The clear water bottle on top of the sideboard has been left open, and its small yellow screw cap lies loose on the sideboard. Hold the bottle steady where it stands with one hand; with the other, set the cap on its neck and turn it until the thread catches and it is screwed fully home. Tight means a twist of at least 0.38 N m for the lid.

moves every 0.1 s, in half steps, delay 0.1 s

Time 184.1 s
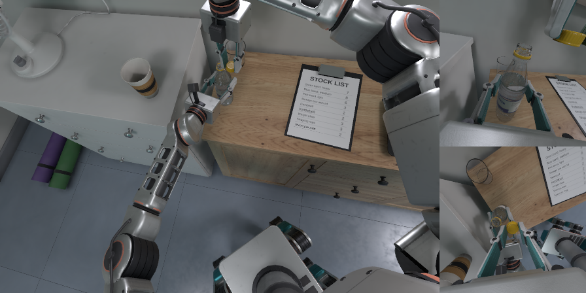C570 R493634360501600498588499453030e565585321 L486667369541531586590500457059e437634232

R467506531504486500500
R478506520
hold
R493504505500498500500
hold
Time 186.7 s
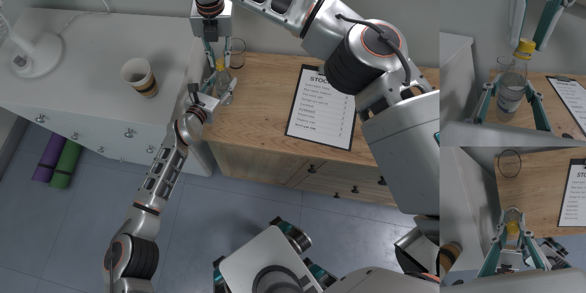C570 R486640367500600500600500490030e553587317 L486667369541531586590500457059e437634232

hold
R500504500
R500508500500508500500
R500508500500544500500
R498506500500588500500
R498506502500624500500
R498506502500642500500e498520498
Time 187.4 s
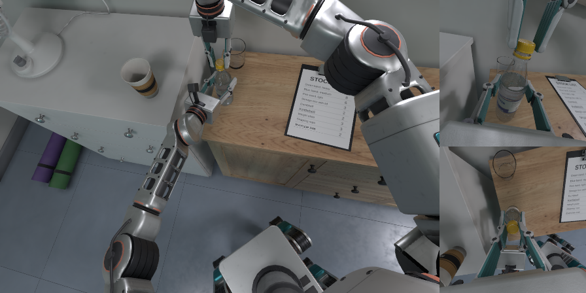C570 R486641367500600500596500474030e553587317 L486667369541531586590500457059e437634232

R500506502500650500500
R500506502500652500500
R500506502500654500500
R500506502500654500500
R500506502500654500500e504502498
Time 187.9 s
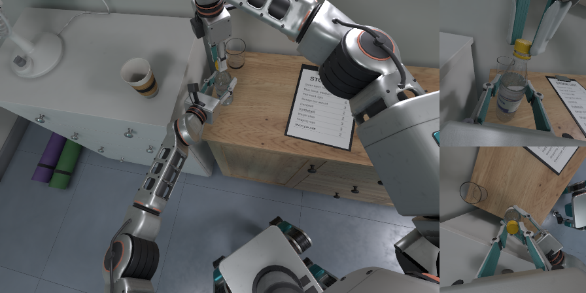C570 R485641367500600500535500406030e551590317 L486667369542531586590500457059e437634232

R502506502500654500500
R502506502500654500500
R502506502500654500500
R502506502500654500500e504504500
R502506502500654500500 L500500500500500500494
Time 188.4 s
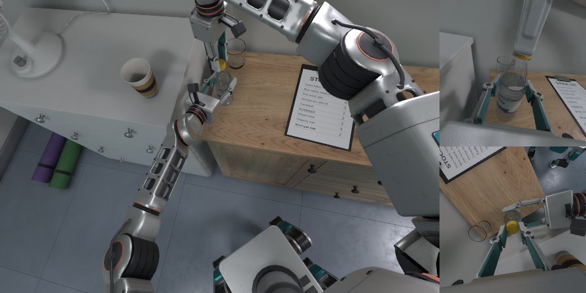C570 R485641368500600500440500420030e551590317 L486667369541531586590500457059e437634232

R502506502500654500500
R502506502500652500500e506500501 L500500500500500500494
R502506502500652500500
R502506500500654500500
R502506500500654500500e506502503
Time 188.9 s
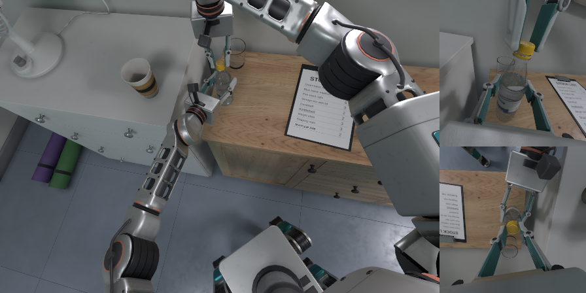C570 R486641368500600500400500506030e552590317 L486667369542531586590500457059e437635232

R502506500500654500500
R502506500500654500500
R502506500500650500500e504504502
R502506500500636500500
R502506500500616500500e502496502 L500500500500500500490
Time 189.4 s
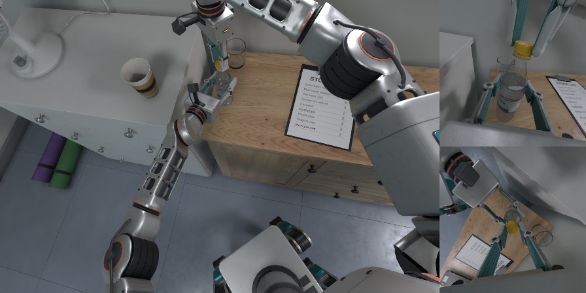C570 R486642368500600500451500587030e552591317 L486667369542531586590500457058e437635232

R502506500500590500500
R502506502500568500500
R502506502500552500500
R502506504500542500500
R502506504500536500500
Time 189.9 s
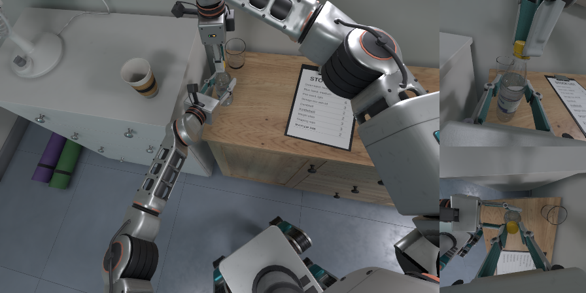C570 R486642367500600500507500600030e553590317 L486667368542531585590500456055e437635232

R500506504502530500500 L502502504500496500504
R500506504502524500500
L502502504
R502506504
L502502504500498500500
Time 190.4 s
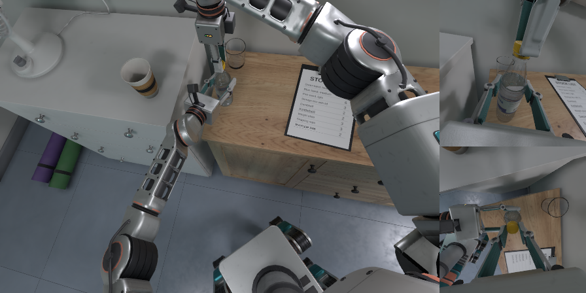C570 R486642367500600500523500597030e553591317 L486667368542531586590500456056e436634232

hold
hold
hold
hold
R502504504500504498532
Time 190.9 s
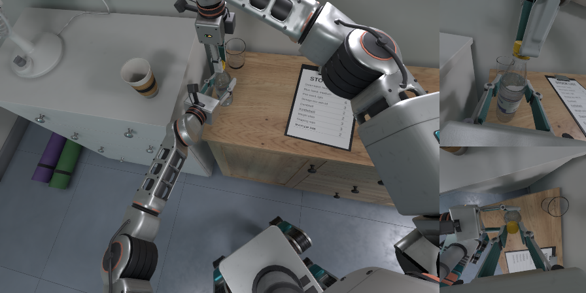C570 R486642367499600500524500597030e553591318 L486667368542531585590500456056e436634232

R502498504 L502502504500498500529
R504478504502504502500
R508456505501504506500 L500500500500498500540
R514438503500504520500 L488494483500498500539
R522436502497502532500 L478484458
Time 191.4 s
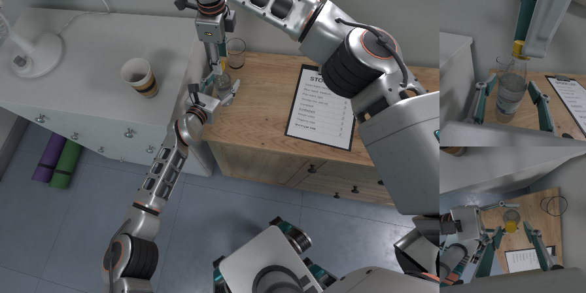C570 R486640367499600500525500597063e553590318 L486668368542531586590500456094e437634232

R532444501496500542500 L463476428
R542452502496500548500 L454468407
R550458503495500550500 L449462397
R556466503497500550500 L448458395
R560474506495500550500 L453462401
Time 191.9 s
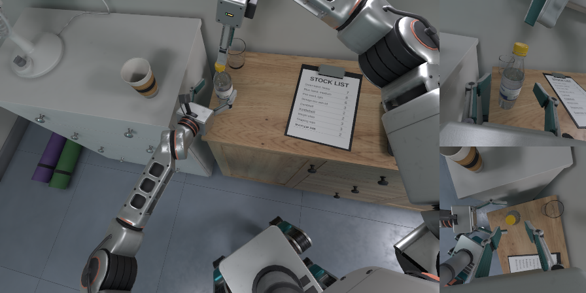C570 R492629368474597498524508597063e574594323 L480663356541531586590500457108e421639222

R560482506496500548500 L460468414
R546488504497500536500 L471478441
L483488466
hold
hold
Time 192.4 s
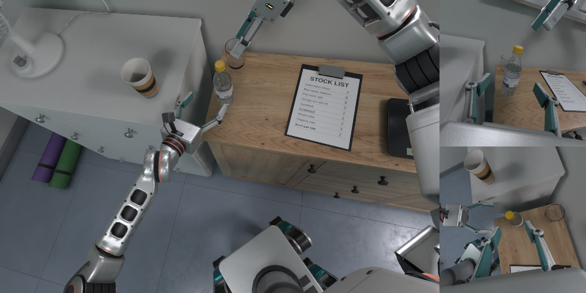C570 R502625368449586497521516596063e594605323 L473657341541531586590500457108e409643210

hold
hold
hold
R500500500 L500500500
hold
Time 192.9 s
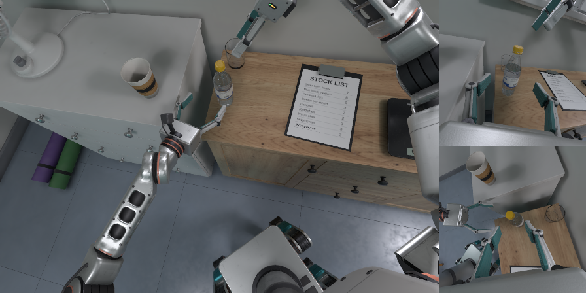C570 R502625368448585496521517596063e595606323 L473657341541531586590500457108e409643209

hold
hold
hold
hold
hold
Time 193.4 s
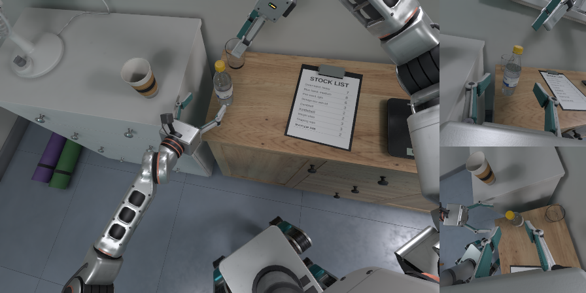C570 R502625368448585496521517596063e595606323 L473657341541531586590500457108e409643209

done
